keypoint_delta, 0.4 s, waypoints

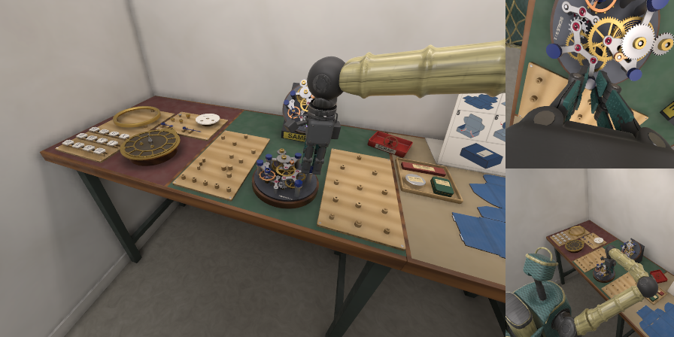R 163 374 500, 0 100 0, 16 0 99, 16. Base. Camera 453, 0 61 79, 100 0 0

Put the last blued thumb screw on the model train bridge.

R500500500489501511512500490 B500500500
